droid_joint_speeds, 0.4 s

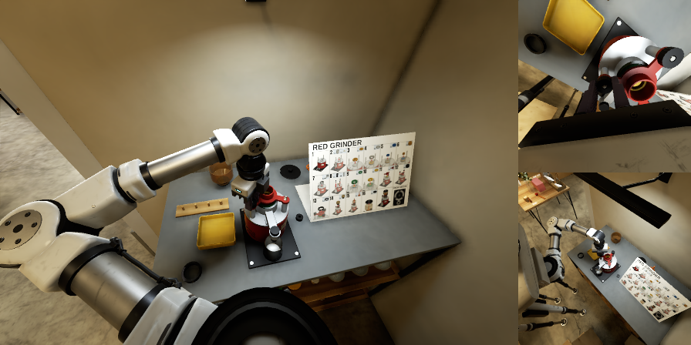R joints -74 97 74 132 75 98 58, 580 48 194, 0 1 -100, 89 -46 -1, 25. Torso joints 632. Base. Head 4 44. Camera 253 6 628, 72 5 -69, 6 -100 0

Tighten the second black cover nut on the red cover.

[0.00, -0.01, 0.00, 0.00, 0.01, 0.01, 2.04, 0.81, 0.000, 0.000, 0.000, 0.000, 0.00, 0.00]
